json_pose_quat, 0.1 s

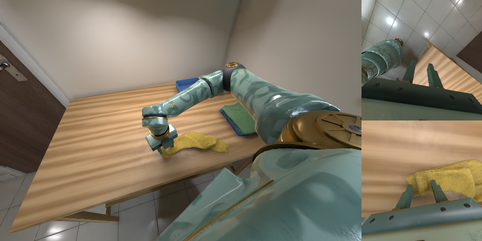R 402 -169 26, -1 -8 -100, -12 -99 8, 46. L 439 343 191, 1 -1 -100, 100 1 1, 30. Base. Head -40 49. Camera 160 -50 509, 50 -42 -75, -64 -77 0
{"right": {"position": [0.402, -0.169, 0.026], "rotation": [0.042, 0.997, -0.059, -0.005], "gripper": 0.046}, "left": {"position": [0.439, 0.343, 0.191], "rotation": [0.006, 0.705, 0.709, 0.002], "gripper": 0.030}, "base": [0.000, 0.000, 0.000], "head": [-0.698, 0.851]}

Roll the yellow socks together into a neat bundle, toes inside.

{"right": {"position": [0.401, -0.169, 0.024], "rotation": [0.042, 0.997, -0.059, -0.004]}}
